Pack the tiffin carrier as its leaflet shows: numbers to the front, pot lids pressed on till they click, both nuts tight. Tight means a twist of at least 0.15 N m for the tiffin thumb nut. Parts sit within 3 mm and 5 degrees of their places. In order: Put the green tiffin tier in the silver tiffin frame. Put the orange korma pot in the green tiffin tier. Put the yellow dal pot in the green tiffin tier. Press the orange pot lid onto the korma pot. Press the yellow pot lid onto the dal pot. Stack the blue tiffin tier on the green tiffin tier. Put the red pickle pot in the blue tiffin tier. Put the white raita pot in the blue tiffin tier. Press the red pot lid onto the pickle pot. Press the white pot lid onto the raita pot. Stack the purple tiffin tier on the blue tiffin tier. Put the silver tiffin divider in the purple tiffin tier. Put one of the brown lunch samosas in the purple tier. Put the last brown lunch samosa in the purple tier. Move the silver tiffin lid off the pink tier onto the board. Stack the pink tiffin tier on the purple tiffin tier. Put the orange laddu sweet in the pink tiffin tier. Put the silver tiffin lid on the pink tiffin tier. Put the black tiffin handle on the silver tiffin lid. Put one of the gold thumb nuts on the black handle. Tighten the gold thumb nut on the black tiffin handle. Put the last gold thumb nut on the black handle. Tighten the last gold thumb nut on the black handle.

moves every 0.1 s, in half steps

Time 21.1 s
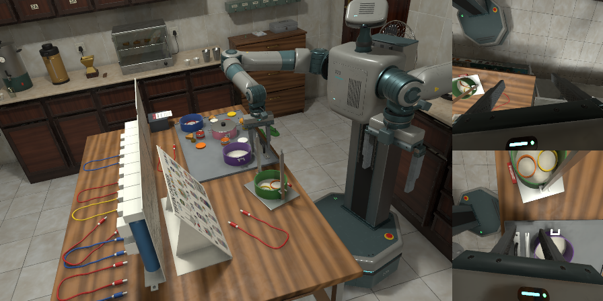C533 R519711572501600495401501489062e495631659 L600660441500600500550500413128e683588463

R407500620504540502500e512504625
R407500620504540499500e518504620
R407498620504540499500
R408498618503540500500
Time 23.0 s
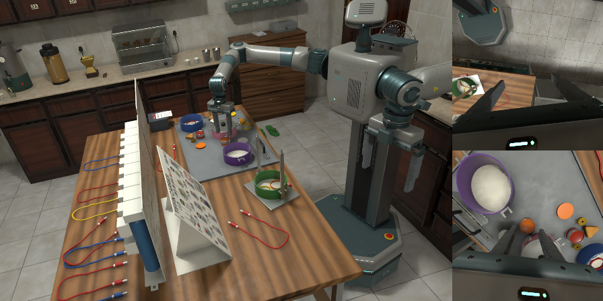C533 R476715625500600500413500550062e506636704 L600660441500600500550500413128e682588463

hold
hold
hold
R503518500
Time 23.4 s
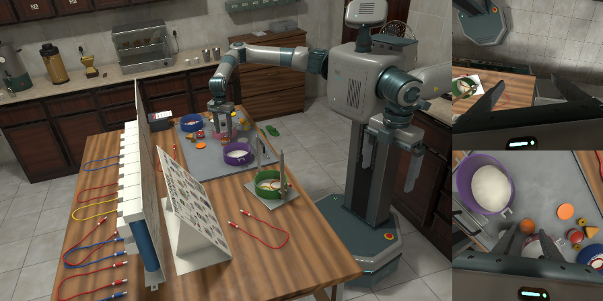C533 R476715624500600500413500550062e506636704 L600660441500600500550500413128e682588463

R503536500
R503556500
R500562500
R500556500
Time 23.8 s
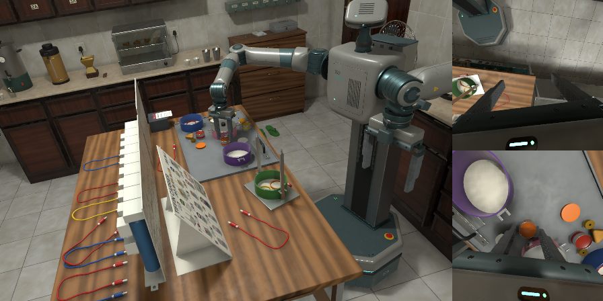C533 R477722624500600500413500550062e505639703 L600660441500600500550500413128e682588463

R500544500
R503526500
hold
hold
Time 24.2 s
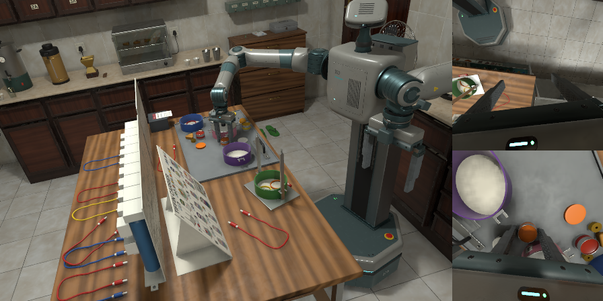C533 R477728624500600500413500550062e505641702 L600660441500600500550500413128e682588463

hold
hold
R501498501500500500460
R501498501500500500460
R501498501500500500460
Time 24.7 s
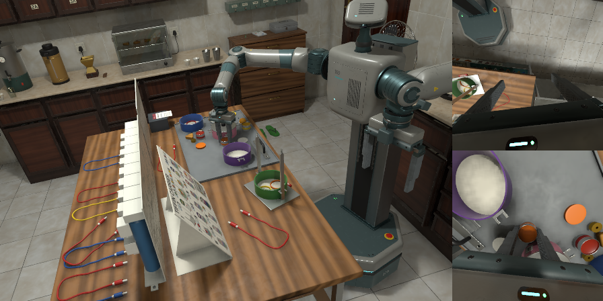C533 R477728624500600500413500550048e505641702 L600660441500600500550500413128e682588463

R501498501500500500490
R501488501500500500490
R503468500500500500490e499482496
R510440488499502501500e497470491
R522416471499504501500
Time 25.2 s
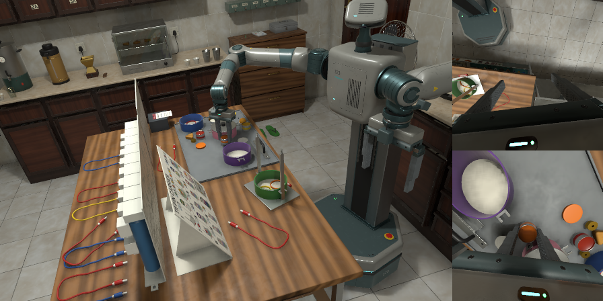C533 R477723623500600500414500550048e505639702 L600660441500600500550500413128e682588463

R539408448500508500500
R554414426500512500500
R567428408501516499500
R576444397501518499500e471466413
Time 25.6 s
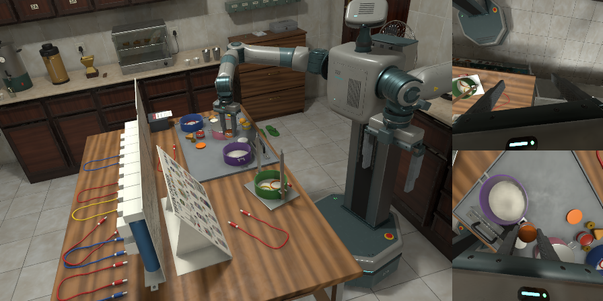C533 R484711613500600500416500555048e503633696 L600660441500600500550500413128e682588463

R579456391500518500500e471466401
R582466388500518500500e473470394
R583474387499518499500e476474389
R583480387499518499500
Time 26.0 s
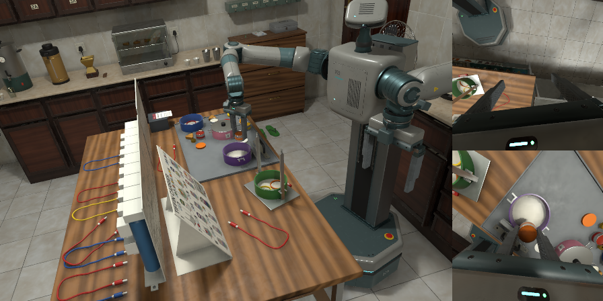C533 R497705595500600501423499563048e498628680 L600660441500600500550500413128e682588463

R582484386499518499500
R583490384500520500500
R585494386500520500500
R585496386499520501500e501490366
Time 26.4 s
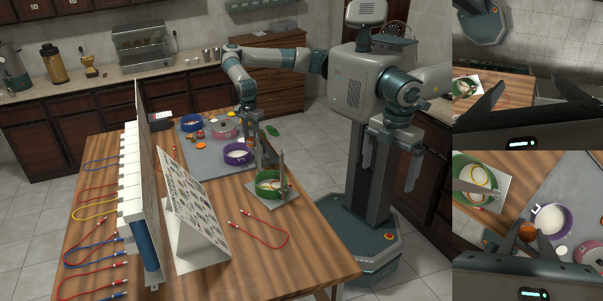C533 R511703574500600501431499572048e496625659 L600660441500600500550500413128e682588463

R585500386497518500500e508490367
R585500386497518500500
R583504387499518499500
R582506386499520499500
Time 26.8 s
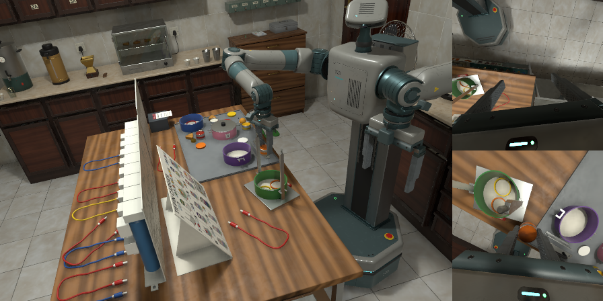C533 R523704558500600501438500578048e498624638 L600660441500600500550500413128e683588463

R581510384500520500500
R576514382499520501500
R552518389499516501500
R514522400497512500500
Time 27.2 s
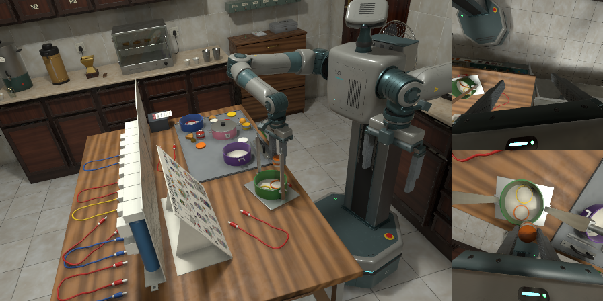C533 R535707537500600501447499585048e504625616 L600660441500600500550500413128e682588463

R484524424497508500500
R473528454
R480526478
hold
